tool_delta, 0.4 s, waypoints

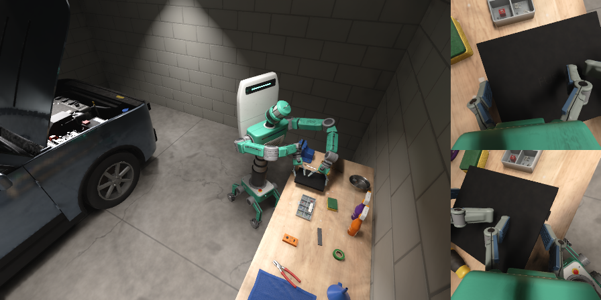R 595 1265 1205, 16 75 -64, -91 37 21, 58. L 710 1267 1138, -39 84 -37, -82 -14 55, 116. Base. Camera 2211, 0 64 77, 100 0 0

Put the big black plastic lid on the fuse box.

R549478463524480487498 L526525438519493474500
